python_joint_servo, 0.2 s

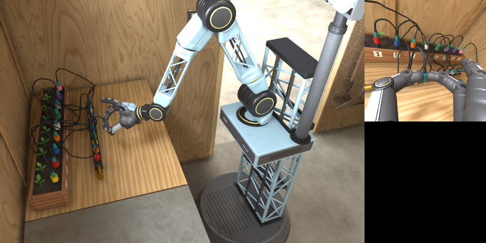R joints -1 24 -6 135 32 -47 62, 726 -173 1069, 78 -48 -40, -39 -87 28, 4, tips 0 -15 156, 30 94 177, 0 12 160, -30 95 177. Torso joints 514. Base. Camera 822 1014 2073, -28 -70 -66, -93 36 2
arm.servo_j([-0.011, 0.421, -0.112, 2.347, 0.566, -0.813, 1.085])
arm.gripper.move(0.004)
arm.move_thumb(0.000, -0.015, 0.156)
arm.move_index(0.030, 0.094, 0.177)
arm.move_middle(0.000, 0.012, 0.160)
arm.move_ring(-0.030, 0.095, 0.177)
torso.move(0.514)
base.move(0.000, 0.000, 0.000)

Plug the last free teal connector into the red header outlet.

arm.servo_j([-0.073, 0.515, -0.064, 2.349, 0.678, -1.041, 1.210])
arm.gripper.move(0.000)
arm.move_thumb(0.000, 0.007, 0.141)
arm.move_index(0.030, 0.094, 0.176)
arm.move_middle(0.000, -0.025, 0.129)
arm.move_ring(-0.030, 0.094, 0.176)
